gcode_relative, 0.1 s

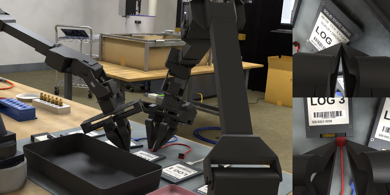R 354 -123 864, -42 3 -91, 7 100 0, 13. L 274 -102 870, 21 -39 -90, -45 77 -44, 0. Camera -444 -658 1206, 80 57 -22, 59 -81 5

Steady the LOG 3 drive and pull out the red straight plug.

T1 G91 G1 X1.2 Y-0.1 Z0.0 A0.0 B0.0 C0.0 S8.2
